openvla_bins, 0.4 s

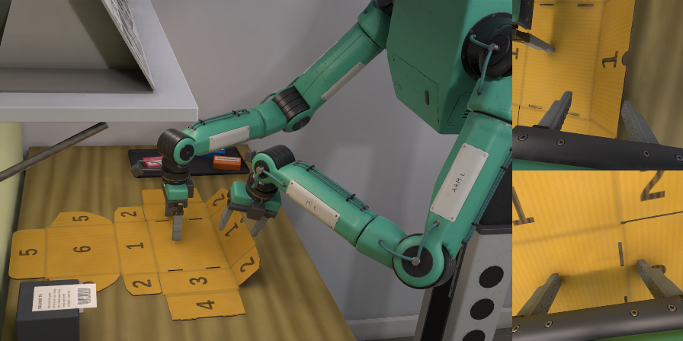R -207 131 1678, -10 90 42, -26 -43 86, 109. L -39 131 1558, -37 70 62, 92 20 33, 71. Base. Camera 862, 9 -90 -42

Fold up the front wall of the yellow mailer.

128 128 128 128 128 128 255 87 130 114 134 136 103 163 128 128 128
